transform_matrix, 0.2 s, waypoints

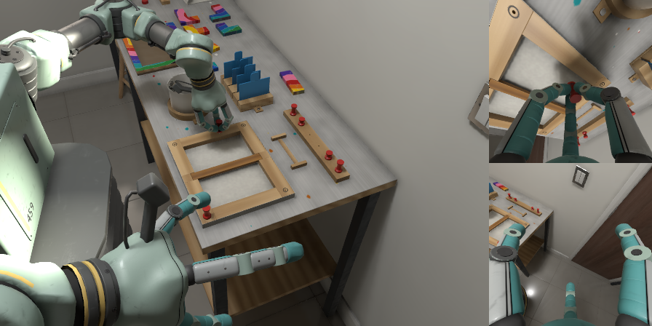R 405 -253 396, 79 39 -48, 36 -92 -16, 142, tips 0 -82 147, 71 41 147, -71 41 147. L 441 344 73, 18 6 -98, 8 99 8, 6, tips 0 15 146, 7 -3 146, -10 -5 146. Base. Camera 377 -488 790, 11 69 -72, 99 -16 1
right matrix: 0.501 0.357 0.789 0.405 0.042 -0.920 0.389 -0.253 0.864 -0.162 -0.476 0.396; gripper: 0.142; thumb: 0.000 -0.082 0.147; index: 0.071 0.041 0.147; middle: -0.071 0.041 0.147
left matrix: -0.980 0.081 0.184 0.441 0.093 0.994 0.061 0.344 -0.178 0.077 -0.981 0.073; gripper: 0.006; thumb: 0.000 0.015 0.146; index: 0.007 -0.003 0.146; middle: -0.010 -0.005 0.146
base: 0.000 0.000 0.000

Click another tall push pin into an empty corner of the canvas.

right matrix: 0.501 0.356 0.789 0.405 0.042 -0.920 0.389 -0.253 0.865 -0.161 -0.476 0.396
left matrix: -0.985 0.062 0.159 0.346 0.071 0.996 0.057 0.348 -0.155 0.067 -0.986 0.074; gripper: 0.000; thumb: 0.000 0.002 0.139; index: -0.006 0.004 0.137; middle: 0.001 0.008 0.137
base: 0.000 -0.001 0.000
